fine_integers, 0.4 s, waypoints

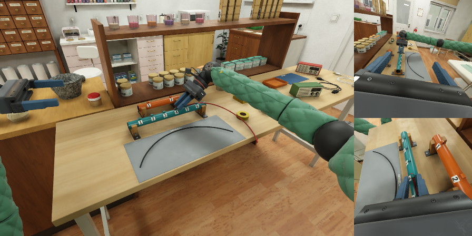R 817 229 930, -52 58 -63, 74 67 0, 21. L 489 498 1111, 61 -79 -7, -79 -61 -5, 110. Camera 146 31 1339, 79 24 -56, 29 -96 0
81684,22885,92968,-9319,-20967,-4444,2065,48942,49807,111067,17359,-8999,16552,11000

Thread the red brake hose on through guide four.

83443,21350,92902,-8924,-21523,-4009,2065,48934,49799,111076,17357,-9011,16561,11000
